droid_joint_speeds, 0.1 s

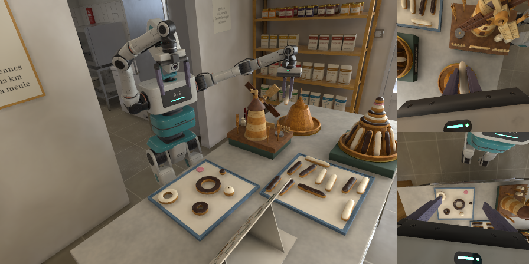R joints 158 10 -137 57 -23 111 -149, 416 -145 466, 0 0 -100, 0 100 0, 128. L joints 111 52 -87 38 -88 110 -74, 527 524 254, 8 -14 -99, -89 -45 0, 24. Torso joints 375. Base. Camera 1412 -676 822, -75 47 -47, 57 81 -11

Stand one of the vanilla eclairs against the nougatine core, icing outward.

[0.00, 0.00, 0.00, 0.00, 0.00, 0.00, 0.00, 0.00, -0.35, 0.36, -0.14, 0.68, -0.16, -0.27, -0.98, 0.84, 0.000, 0.000, 0.000, 0.00]
